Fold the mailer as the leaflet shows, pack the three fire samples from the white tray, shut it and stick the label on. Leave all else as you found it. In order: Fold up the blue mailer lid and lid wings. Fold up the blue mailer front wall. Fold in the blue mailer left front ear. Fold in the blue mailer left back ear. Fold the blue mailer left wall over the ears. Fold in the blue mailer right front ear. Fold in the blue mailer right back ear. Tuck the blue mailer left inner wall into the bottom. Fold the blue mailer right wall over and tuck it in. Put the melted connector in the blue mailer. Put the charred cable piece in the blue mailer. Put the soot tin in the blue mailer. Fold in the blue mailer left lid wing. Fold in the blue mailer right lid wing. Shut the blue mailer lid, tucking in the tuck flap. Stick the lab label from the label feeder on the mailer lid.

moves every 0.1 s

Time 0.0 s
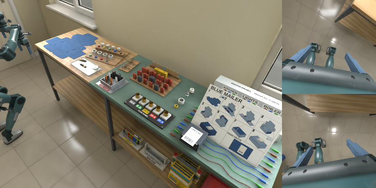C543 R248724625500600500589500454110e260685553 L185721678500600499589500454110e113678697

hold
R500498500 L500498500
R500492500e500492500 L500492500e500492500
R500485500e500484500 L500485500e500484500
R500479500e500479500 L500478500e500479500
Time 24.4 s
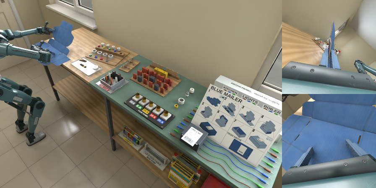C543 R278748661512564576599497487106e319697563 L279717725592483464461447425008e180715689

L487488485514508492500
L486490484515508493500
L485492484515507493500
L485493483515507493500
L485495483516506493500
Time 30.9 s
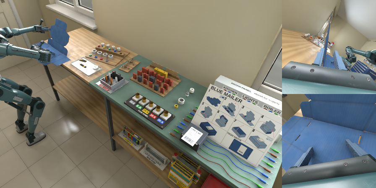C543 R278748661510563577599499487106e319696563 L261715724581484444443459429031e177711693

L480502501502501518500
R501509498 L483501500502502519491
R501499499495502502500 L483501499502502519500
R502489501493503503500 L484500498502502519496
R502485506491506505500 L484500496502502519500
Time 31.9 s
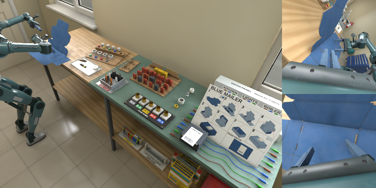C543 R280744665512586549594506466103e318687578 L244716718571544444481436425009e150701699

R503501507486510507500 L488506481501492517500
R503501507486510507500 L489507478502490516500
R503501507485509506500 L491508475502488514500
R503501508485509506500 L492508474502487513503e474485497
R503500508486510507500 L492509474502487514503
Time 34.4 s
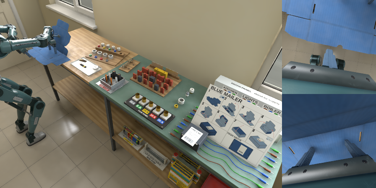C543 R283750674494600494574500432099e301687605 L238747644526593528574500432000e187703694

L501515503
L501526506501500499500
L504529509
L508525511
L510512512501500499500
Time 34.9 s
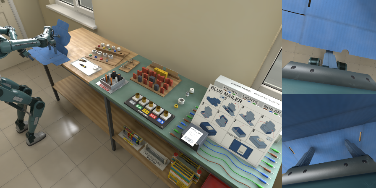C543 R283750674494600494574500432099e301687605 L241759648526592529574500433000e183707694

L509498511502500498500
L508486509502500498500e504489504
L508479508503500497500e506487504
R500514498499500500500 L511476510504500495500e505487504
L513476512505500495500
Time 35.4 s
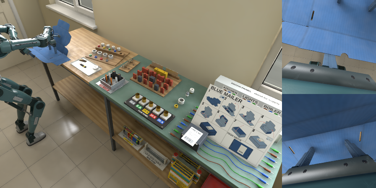C543 R283750674495600495573500432099e301687605 L243750651531589534574500432000e185703695

L516478516503500494500
L517481517500500492500
L516484518496499489500
L516486517492499486500
L517489519491499484500
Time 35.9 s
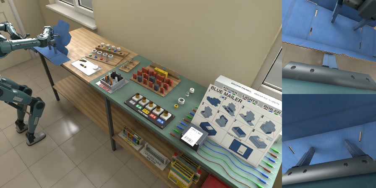C543 R283750674495600495573500432099e301687605 L251742658547583529573482434000e178699699

L520491522492499483500e466497507
L521498524493498483500e469500504
R500513497 L520504524495497484500e474504501
L513506517497498490500e484505499
hold
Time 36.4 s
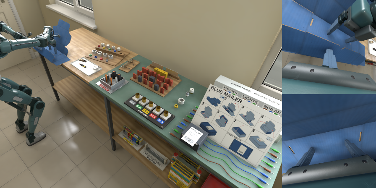C543 R283750674495600495573500432099e301687605 L258742667565573523567459438000e164699700

L503500505
hold
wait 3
L501500502500500500500
L495496495496502504500
L487494486491505508500
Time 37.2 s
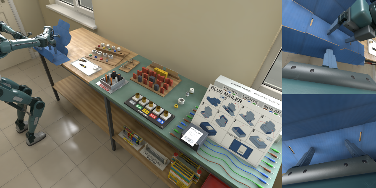C543 R283750674495600495573500432099e301687605 L258740666564574521567459438000e163698701

L482497480489506510500
L481501479488506510500
L482506481488507511500
L481510485488507510500
L476510499487507506500
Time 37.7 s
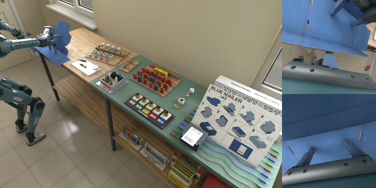C543 R283750674495600495573500432099e301687605 L248742656550586497567459438000e160695702

L470507515485506501500e446485499
L467505525484505498500e436479495
L467504528484505497500e440481489
L467503529484505496500
L468503527486505496500
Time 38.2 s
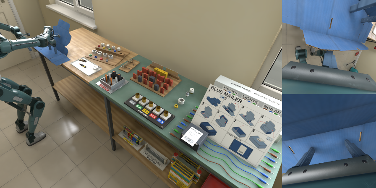C543 R283750674495600495573500432099e301687605 L230744667550581468560441445000e130686698

L481502517491503497500
L494501506
hold
L501501500500501501500
hold
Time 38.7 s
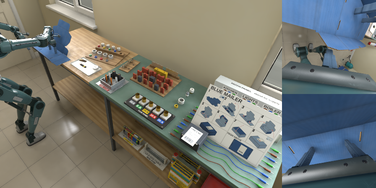C543 R283750674495600495573500432099e301687605 L225745671551576460557436449000e124684695

hold
L504504510494503497500
L507506521490505494500
L510501528491503494500
L514494528495502496500
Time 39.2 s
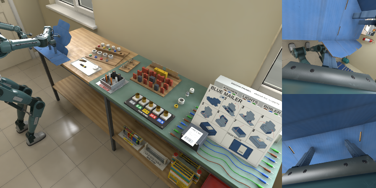C543 R283750674495600495573500432099e301687605 L227746678553568450550427453000e127687696

L519490525
L525488520
L529489512
L532491505e527501509
L531494496e526500508
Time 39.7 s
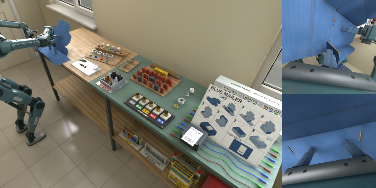C543 R283750674495600495573500432099e301687605 L240740687554567449548426454000e139689700

L530496489
L526500481
L521502478
L512502485
hold
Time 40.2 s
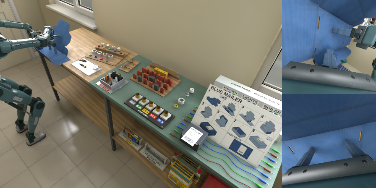C543 R283750674495600495573500432099e301687605 L252739678554567449548426454000e148691702

L501501500
L498501503
L489500518
L479499535499500500500
L478498546496500497500
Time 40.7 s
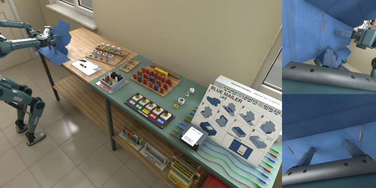C543 R283750674495600495573500432099e301687605 L247739685554567449548426454000e145690702

L484498551494500494500
L494500553495500494500e509504501
L504501553496500496500e525504504
L514503553498500498500e541505505
L519506550e550504503
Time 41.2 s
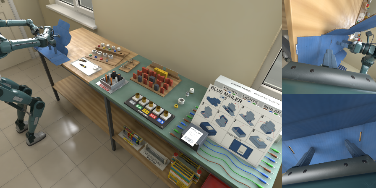C543 R283750674495600495573500432099e301687605 L245739713559557443542418461000e152693702

L523507539
L524509528
L525511520
L529514508
L531515496
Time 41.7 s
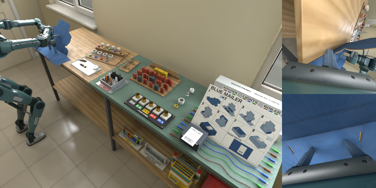C543 R283750674495600494573500432099e301687605 L257743726559557443541418461000e181694700

L525511485
L514504479
L498495478
L488488476e451497512
L488486471
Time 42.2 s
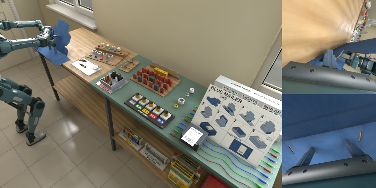C543 R283750674495600494573500432099e301687605 L261743716559558444542418460000e172696701

L496487468
L507489468
L515492469
L523498473
L526502479
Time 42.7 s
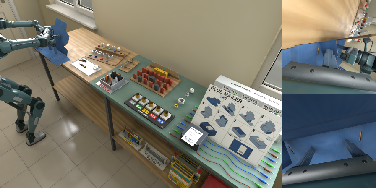C543 R283750674495600495573500432099e301687605 L265737700559558444542419460000e165695702

L518503488
hold
hold
hold
hold
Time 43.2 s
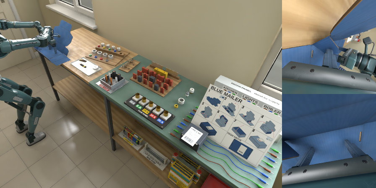C543 R283750674495600495573500432099e301687605 L270738697559558444542418460000e168696702

hold
hold
L501502501
hold
hold
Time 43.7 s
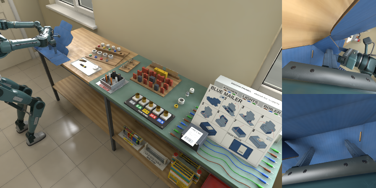C543 R283750674495600495573500432099e301687605 L270738697559558444542418461000e168696702

L498501503
L485499511e489495503
L470498520e477492504
L461498522502500502500
L457500518504500504500
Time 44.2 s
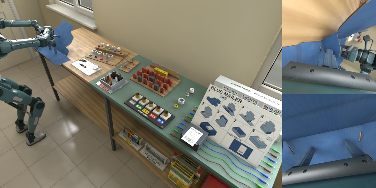C543 R283750674495600494573500432099e301687605 L259737703559559444543419459000e159693703

L455501514505500506500
L453503512506500508500
L453506511507500508500
L454508511508500508500
L454511510508500509500
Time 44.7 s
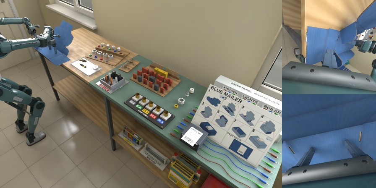C543 R283750674495600495573500432099e301687605 L234739709551572453552431450000e140687701

L455513509508500510500e471486493
L457517508507500510500
L463520506507501509500
L479528501506501507500
L496533496504500504500
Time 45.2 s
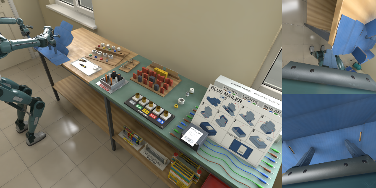C543 R283750674495600495573500432099e301687605 L214748712538585464562448441000e129683698

L507532493502500502500
L510527492
L510524492500500501500
L509520493
L507496495
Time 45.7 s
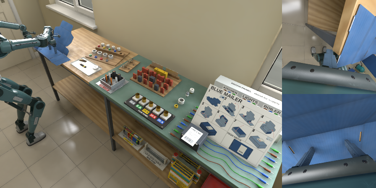C543 R283750674495600495573500432099e301687605 L218762708536587465563450440000e134689699

L505470497
L506457496499500499500
L510457491498500498500e495484501
L515459487498500498500
L518461484497500497500
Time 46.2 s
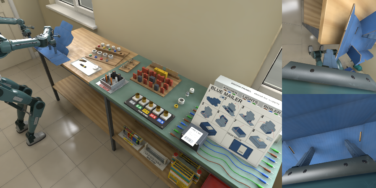C543 R283750674495600495573500432099e301687605 L222743704538586465562448441000e131682699

L522465481495500495500
L524469479493500494500
L527472477492500492500
L529476475491500491500
L531482473492500492500
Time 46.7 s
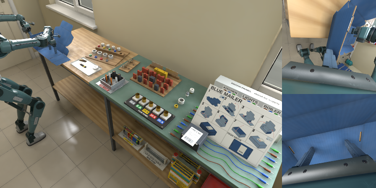C543 R283750674495600495573500432099e301687605 L234726692548575455555434448000e135682701

L532487471494500494500
L533494470495500495500e522502506
L531499472496500496500e522504505
L520501483
L508501494499500499500
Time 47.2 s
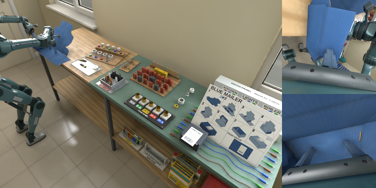C543 R283750674495600494573500432099e301687605 L249722678553568449549426454000e145684703

hold
hold
L487501513502500502500
L474502526504500504500
L468506532505500506500
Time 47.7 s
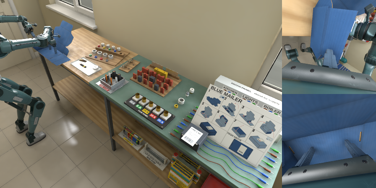C543 R283750674495600495573500432099e301687605 L244722683552570451551429452000e141683702

L470511531505500506500
L471517530506500507500
L472522528508500509500
L474526526509500511500e493496498
R500510497499500501495 L477523524510500511510e495494499
